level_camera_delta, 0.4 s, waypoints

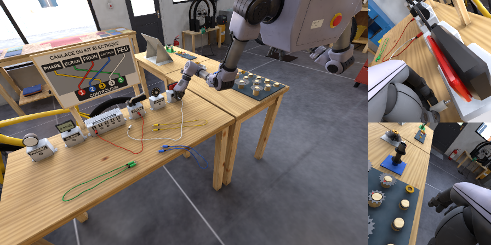R 629 458 1261, -2 100 -1, -35 0 94, 96, tips 15 -12 123, 26 105 124, 5 106 125, -16 106 122, -40 102 103. L -77 624 1038, 0 100 1, 77 -1 64, 6, tips 15 -36 125, 21 -58 125, 5 -57 125, -12 -43 55, -28 -40 51. Base. Camera 672, -5 63 77, 100 7 0

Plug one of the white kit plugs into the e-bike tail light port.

R500500500 L495500506499500500494t502488496i499506498m500504499r500500500l500500500 B500500500
